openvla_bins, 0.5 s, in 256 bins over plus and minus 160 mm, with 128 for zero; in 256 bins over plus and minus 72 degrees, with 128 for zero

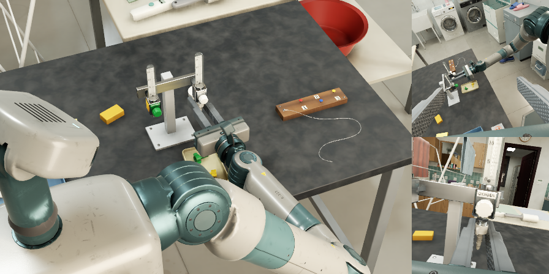R -24 -92 1743, -44 -65 62, 90 -32 30, 18. L -468 -138 1176, 85 23 48, 13 78 -61, 128. Camera 1329, -1 -69 -72

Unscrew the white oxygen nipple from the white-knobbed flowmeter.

136 128 128 128 156 157 0 128 128 128 128 128 128 255
